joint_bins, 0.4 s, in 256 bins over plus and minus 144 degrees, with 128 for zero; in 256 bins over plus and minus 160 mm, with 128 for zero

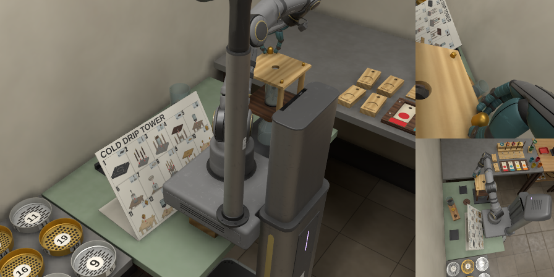R joints 62 31 -34 72 48 103 -122, 191 -398 345, 0 1 -100, 87 49 0, 23, tips 12 22 104, 20 58 105, 6 58 105. Torso joints 574. Base. Camera -612 958 1237, 48 -61 -63, -79 -62 -1

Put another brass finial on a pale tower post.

129 128 128 125 128 131 130 77 128 128 128 128 128 128 128 128 128 128 128 128 128
